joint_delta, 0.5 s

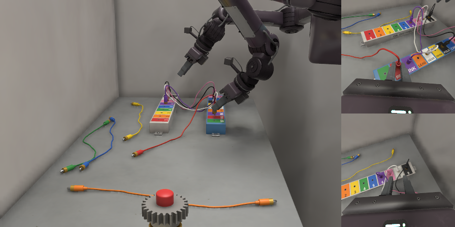R joints 63 46 -64 93 -59 -38 111, 647 -200 151, 61 5 -79, 9 -100 0, 27. L joints 102 -6 -131 115 -63 -49 -157, 432 -17 78, 71 -12 -70, -17 -99 0, 13. Torso joints 792. Base. Camera -12 1230 437, 43 -86 -28, -90 -44 -1

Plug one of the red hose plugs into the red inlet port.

R500500500499500500500500 L482492481484518487492487 B500500500
